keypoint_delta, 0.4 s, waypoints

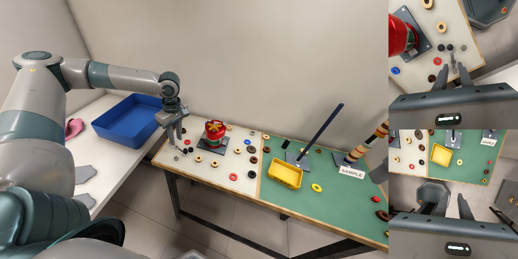R 388 271 150, 0 100 0, 93 0 -37, 29. L -83 480 459, 0 100 0, -68 0 -73, 31. Base. Camera 1319, 0 67 74, 100 0 0

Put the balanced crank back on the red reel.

R500500500 L500546499502500499499500501 B500500500
